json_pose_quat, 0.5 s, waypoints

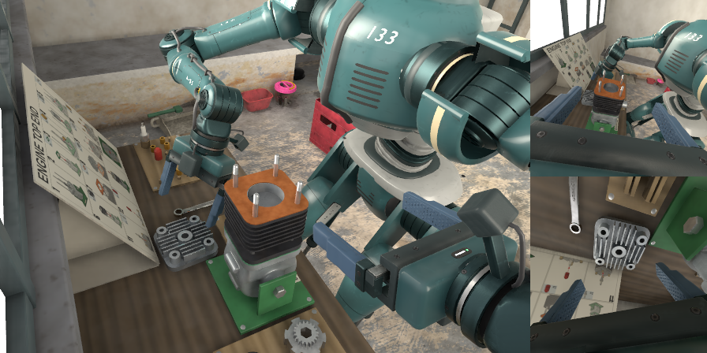R 410 -41 831, 37 9 -92, -48 87 -10, 110. L 311 304 1072, 1 -97 -26, -100 -1 0, 110. Base. Camera 563 511 1366, -39 -67 -63, -89 45 6
{"right": {"position": [0.410, -0.041, 0.831], "rotation": [0.194, -0.252, 0.948, -0.003], "gripper": 0.110}, "left": {"position": [0.311, 0.304, 1.072], "rotation": [0.428, 0.562, -0.560, 0.432], "gripper": 0.110}, "base": [0.000, 0.000, 0.000]}

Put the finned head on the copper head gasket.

{"right": {"position": [0.421, -0.041, 0.781], "rotation": [-0.001, -0.037, 0.999, 0.000]}}
